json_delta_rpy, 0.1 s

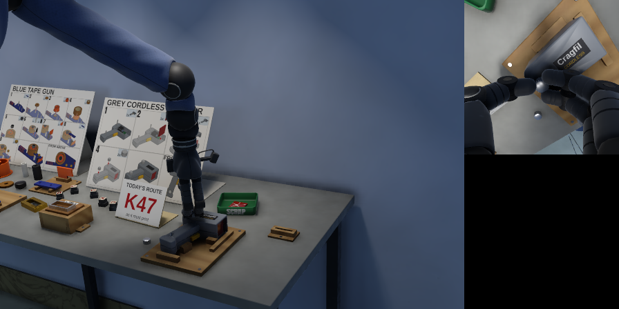R 598 -670 887, 0 0 -100, -100 -9 0, 6, tips 0 -19 159, 15 9 160, -15 10 160. Camera -708 -585 1520, 93 -14 -34, -17 -98 -5

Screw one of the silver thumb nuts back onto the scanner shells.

{"arm": {"position": {"x": -0.1, "y": -0.1, "z": 0.0}, "rotation": {"roll": -0.2, "pitch": 0.1, "yaw": -10.7}, "grip": 0.00}}
